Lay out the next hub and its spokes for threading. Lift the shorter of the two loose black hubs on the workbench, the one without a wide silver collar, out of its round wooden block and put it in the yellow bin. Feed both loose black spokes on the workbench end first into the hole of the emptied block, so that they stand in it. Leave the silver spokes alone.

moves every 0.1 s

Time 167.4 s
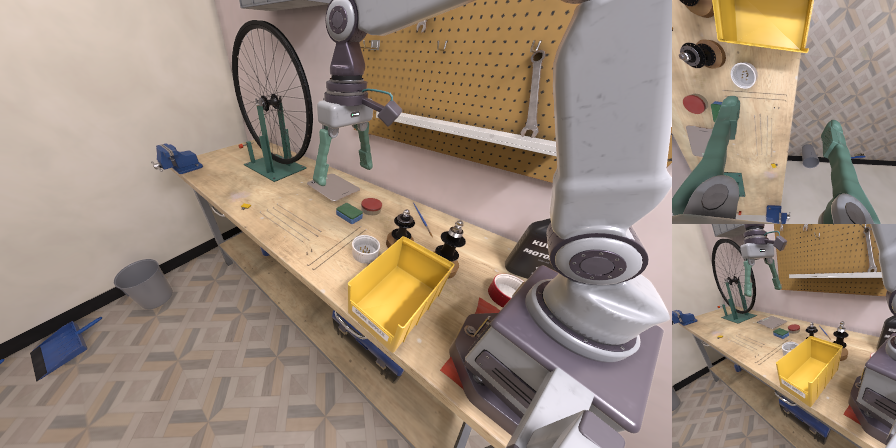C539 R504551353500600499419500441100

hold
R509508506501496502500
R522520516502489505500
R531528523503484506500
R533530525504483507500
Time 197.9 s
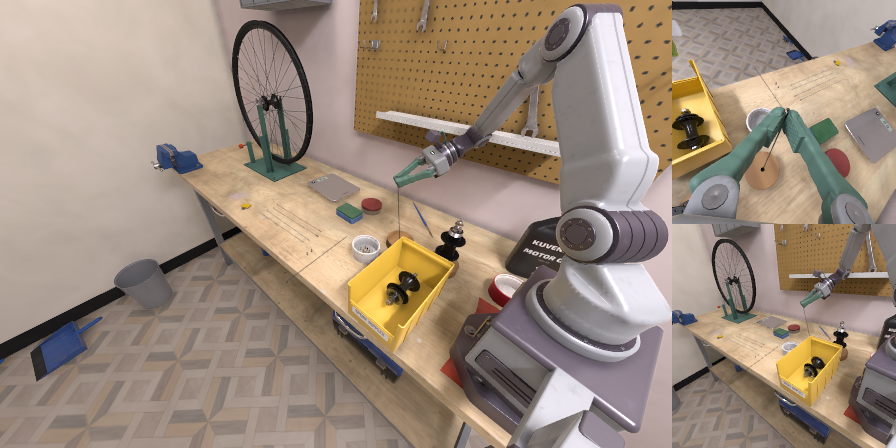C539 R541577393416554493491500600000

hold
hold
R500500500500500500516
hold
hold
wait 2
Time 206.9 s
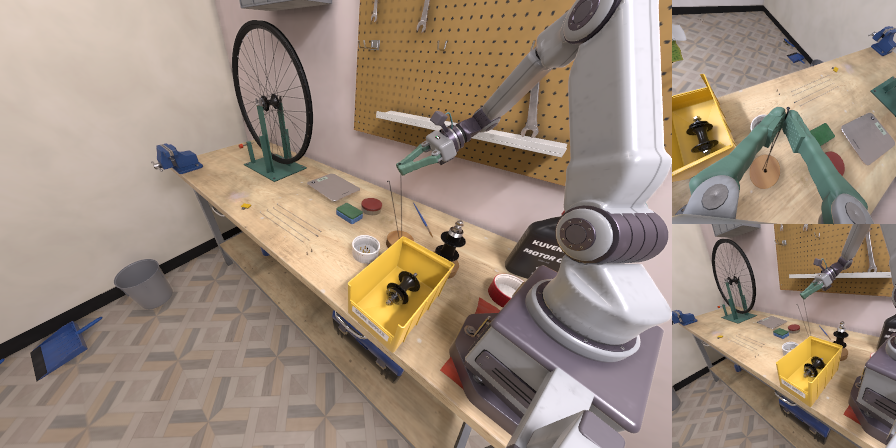C539 R541567391416554492491501600000

R499503504
R499504504
R500505502
R500505501
R500505500
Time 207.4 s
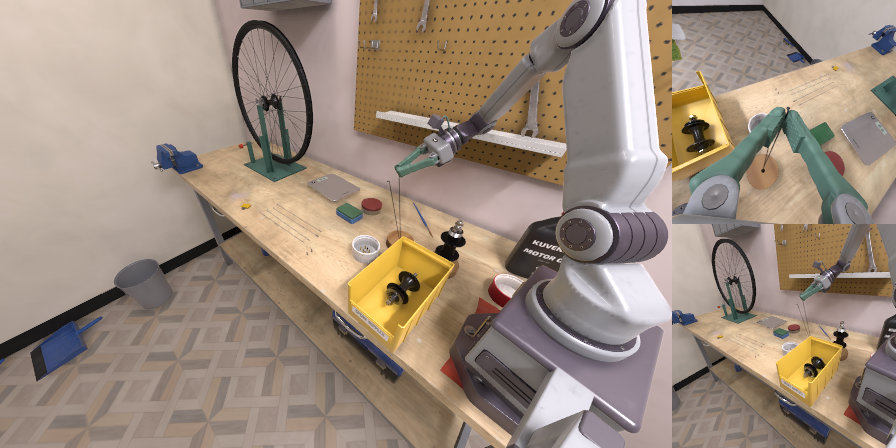C539 R541569393416554492491501600000

R500506500
R501506500
R501506500
R501506500
R500506500
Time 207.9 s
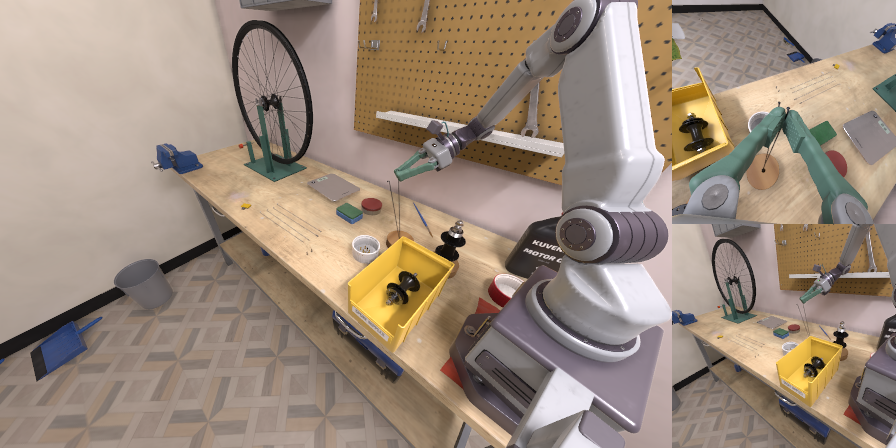C539 R541572393416554492491501600000

R500505500
R501506500
R501506500
R501506500
R500505500
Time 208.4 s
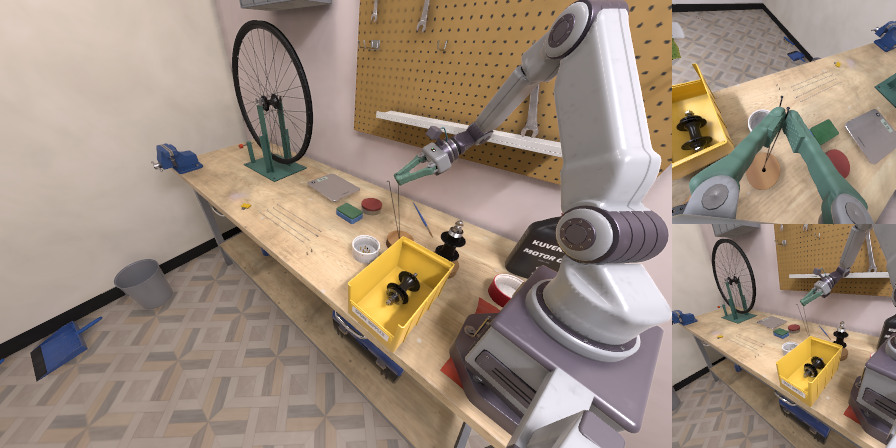C539 R541575393416554492491501600000

R500505500
R500506500
R501506500
R501506500
R500500500
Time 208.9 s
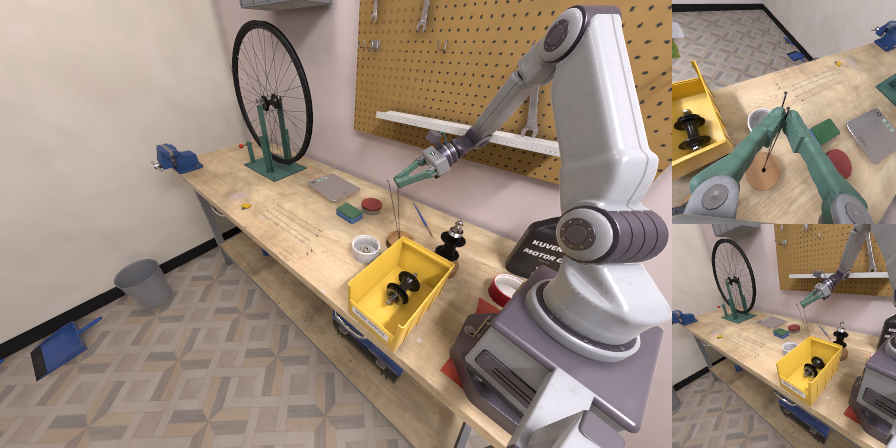C539 R541577393416553492491500600000

hold
hold
hold
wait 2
R500500500500500500516
hold
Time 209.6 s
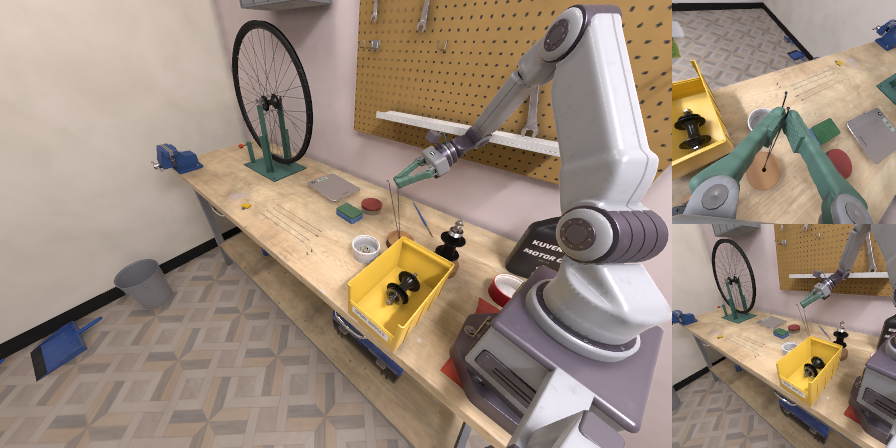C539 R541577393416554492491501600004

hold
hold
hold
hold
R510487501
R519474501
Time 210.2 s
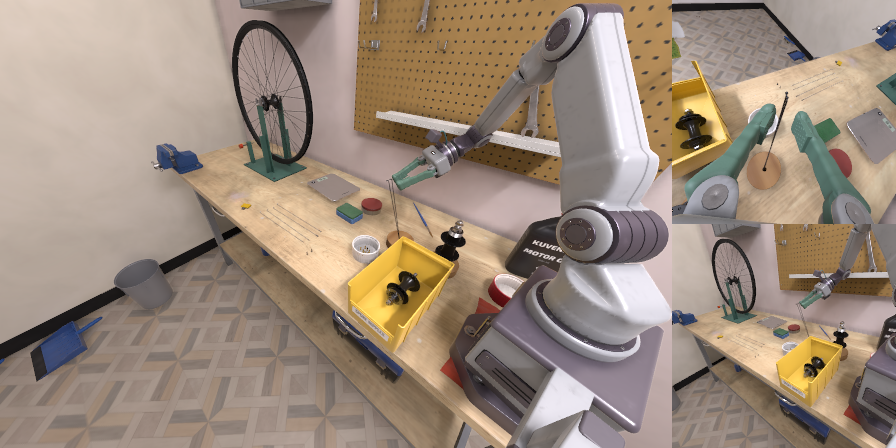C539 R543575393416554492491501600022

R518468498
R510466494500500500540
R500466489500500500540
R493469487500500500540
R493482490500500500540
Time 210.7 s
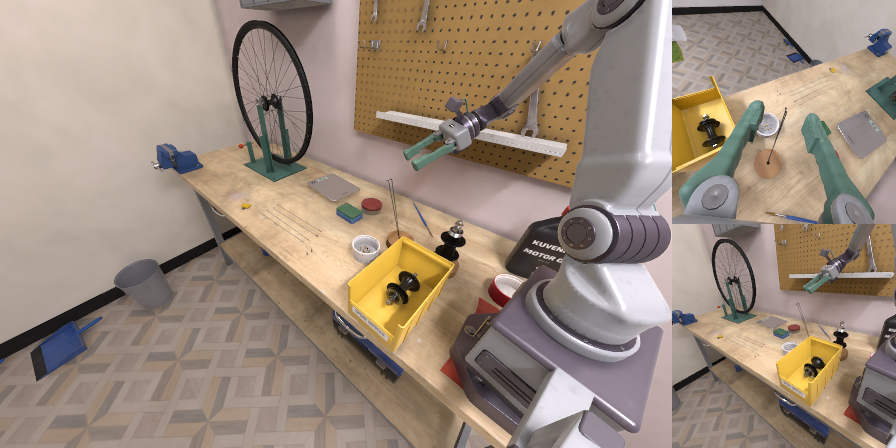C539 R547559390416554492491500600048

R497494496500500501540
R500499500500500501521
hold
hold
hold
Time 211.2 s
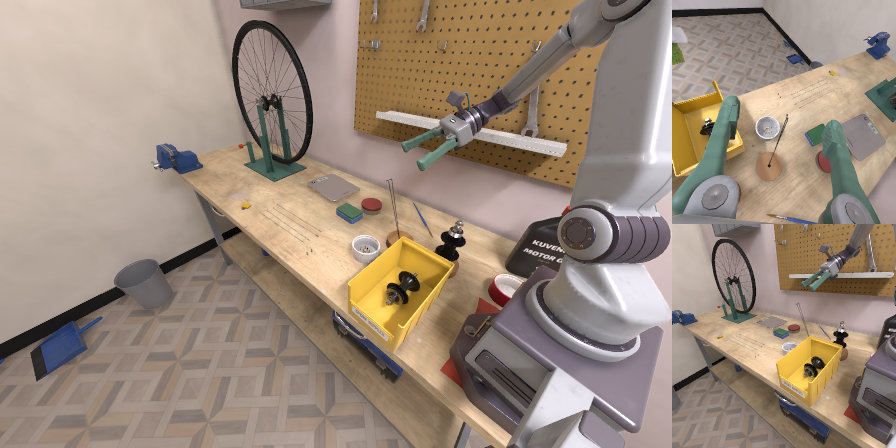C539 R546556388416554493491500600100

hold
hold
hold
hold
hold
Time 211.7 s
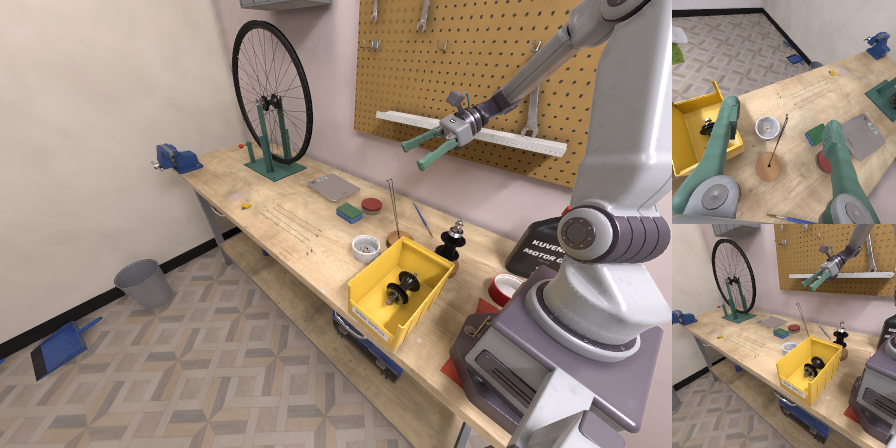C539 R546556388416553493491500600100

done
